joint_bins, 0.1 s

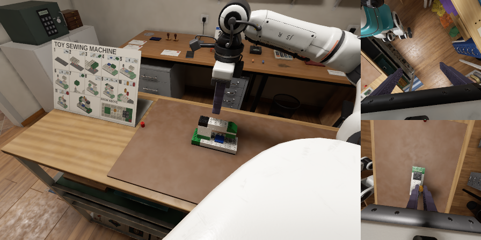R joints 82 86 -70 113 -87 101 -2, 366 -436 1023, 1 -1 -100, 48 -88 1, 14. L joints 2 132 25 95 137 -106 21, 332 376 1275, 0 0 -100, 0 100 0, 128. Torso joints 397. Base. Head -43 43. Camera 131 -56 1372, 54 -50 -68, -68 -73 0

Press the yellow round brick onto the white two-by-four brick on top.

125 132 126 133 127 124 129 1 127 128 128 128 128 128 128 255 128 128 128 128 128 128
